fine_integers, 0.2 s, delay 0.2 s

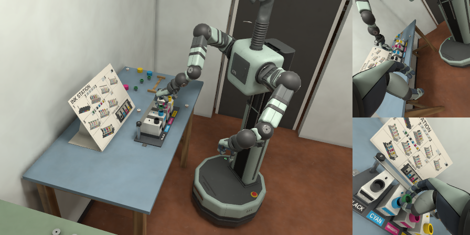R 550 -52 972, 0 0 -100, 71 -70 0, 20, tips 13 23 104, 20 55 106, 5 56 105, -8 37 47. L 454 429 1011, 0 0 -100, 0 100 0, 39, tips 13 -14 105, 20 -65 105, 5 -65 105, -8 -34 56. Base. Camera 1070 1144 1864, -37 -72 -59, -91 41 7
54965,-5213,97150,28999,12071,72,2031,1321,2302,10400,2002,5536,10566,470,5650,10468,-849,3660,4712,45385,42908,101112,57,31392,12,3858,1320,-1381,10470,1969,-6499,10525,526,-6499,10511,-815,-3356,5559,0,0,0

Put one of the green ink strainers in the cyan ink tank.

54957,-5219,95192,28961,12068,-41,558,1409,3354,10124,1902,4908,10411,500,5081,10302,-849,3668,4715,45391,42905,101101,56,31397,20,3821,1338,-1370,10460,1970,-6546,10525,508,-6506,10523,-817,-3355,5569,-1,-8,3
